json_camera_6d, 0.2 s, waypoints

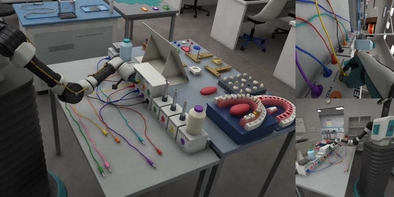R -73 -100 1733, 53 41 74, -53 -52 67, 0, tips 17 37 124, 16 59 126, 7 45 63, -10 43 56, -22 42 51. Base. Camera 1022, 9 -82 -57
{"arm": {"position": [-0.073, -0.100, 1.733], "rotation": [-0.663, 0.747, 0.057, -0.529, -0.521, 0.671], "gripper": 0.000, "thumb": [0.017, 0.037, 0.124], "index": [0.016, 0.059, 0.126], "middle": [0.007, 0.045, 0.063], "ring": [-0.010, 0.043, 0.056], "little": [-0.022, 0.042, 0.051]}, "base": [0.000, 0.000, 0.000]}

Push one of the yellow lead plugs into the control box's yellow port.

{"arm": {"position": [-0.063, -0.102, 1.736], "rotation": [-0.651, 0.757, 0.053, -0.550, -0.518, 0.655], "gripper": 0.000, "thumb": [0.019, 0.074, 0.104], "index": [0.024, 0.019, 0.103], "middle": [0.007, 0.045, 0.063], "ring": [-0.010, 0.043, 0.055], "little": [-0.021, 0.041, 0.052]}, "base": [0.000, 0.000, 0.000]}
